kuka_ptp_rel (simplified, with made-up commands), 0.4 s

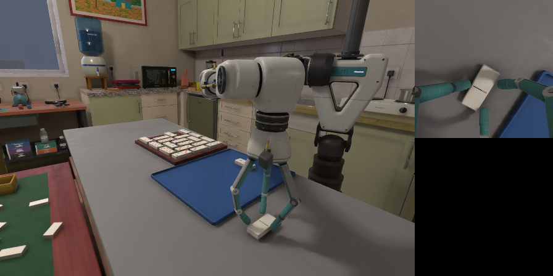R joints 87 29 -78 72 -100 95 -31, 644 -96 26, 0 1 -100, -28 -96 0, 47, tips 0 -30 200, 26 15 199, -26 15 200. Torso joints 275. Base. Camera 1035 11 330, -80 -52 -30, -55 84 2

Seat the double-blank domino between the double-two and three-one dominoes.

PTP_REL {A1 -0.24, A2 -0.05, A3 -0.11, A4 -0.15, A5 -0.14, A6 -0.30, A7 -0.09}
